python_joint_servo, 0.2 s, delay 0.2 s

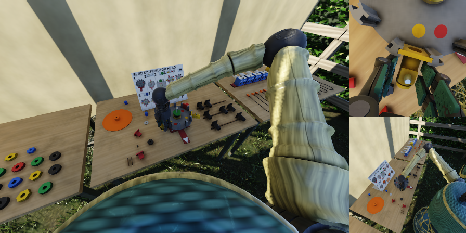R joints 111 23 60 118 99 62 130, 588 34 904, -1 0 -100, -67 -74 0, 40. Torso joints 646. Base. Head -4 48. Camera 129 -5 1493, 67 -4 -74, -6 -100 0
arm.servo_j([1.934, 0.395, 1.047, 2.052, 1.724, 1.091, 2.261])
arm.gripper.move(0.040)
torso.move(0.646)
base.move(0.000, 0.000, 0.000)
head.move(-0.064, 0.838)

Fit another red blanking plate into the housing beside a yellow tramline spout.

arm.servo_j([1.981, 0.371, 1.110, 2.105, 1.749, 1.138, 2.132])
arm.gripper.move(0.050)
